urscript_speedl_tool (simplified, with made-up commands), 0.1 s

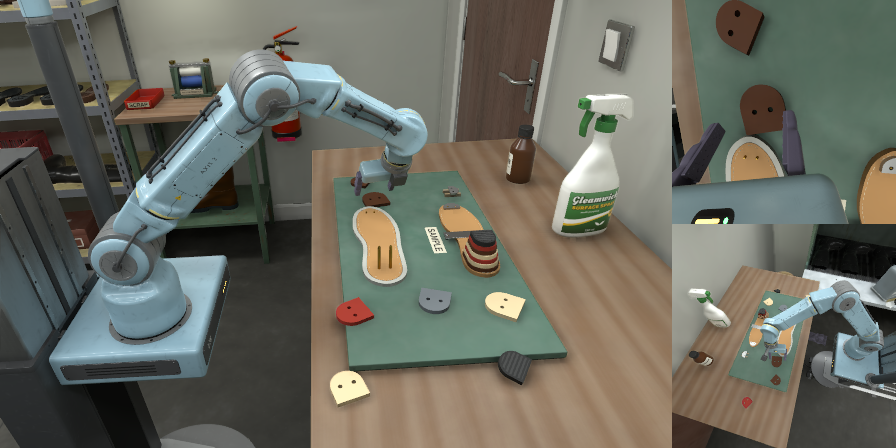R 104 524 1019, -12 87 47, 97 0 23, 72. Base. Camera 584, -2 52 85, 100 4 0

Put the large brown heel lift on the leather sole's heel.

speedl(in_tool([-0.003, 0.005, 0.021, 0.00, 0.00, 0.00]), a=5)
rq_move(0)
set_base([0.000, 0.000, 0.00])
